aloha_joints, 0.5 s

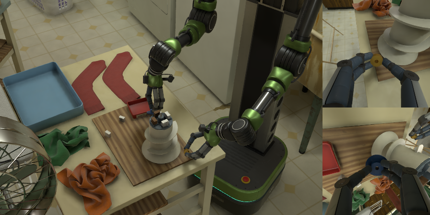R joints -8 4 99 -19 -98 -57, 555 -157 131, 41 30 -86, 30 85 44, 19, tips 0 -18 145, 12 18 146, -12 18 146. L joints 0 12 64 62 -80 18, 607 56 65, 59 -48 -64, -63 -77 0, 18, tips 0 20 145, 12 -16 147, -12 -13 146. Torso joints 745. Base. Camera 1493 619 1309, -56 -44 -70, -62 79 0
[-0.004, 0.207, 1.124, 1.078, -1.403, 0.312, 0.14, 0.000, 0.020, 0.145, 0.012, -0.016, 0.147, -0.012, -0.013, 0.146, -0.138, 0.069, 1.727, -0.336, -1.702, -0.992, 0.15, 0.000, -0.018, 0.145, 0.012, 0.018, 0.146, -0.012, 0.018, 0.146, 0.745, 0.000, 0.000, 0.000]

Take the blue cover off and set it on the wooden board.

[-0.004, 0.206, 1.126, 1.079, -1.403, 0.313, 0.02, 0.000, 0.014, 0.143, 0.012, -0.009, 0.145, -0.012, -0.009, 0.145, -0.242, 0.202, 1.394, -0.626, -1.514, -1.590, 0.04, 0.000, -0.006, 0.141, 0.012, 0.008, 0.144, -0.012, 0.009, 0.143, 0.745, 0.000, 0.000, 0.000]
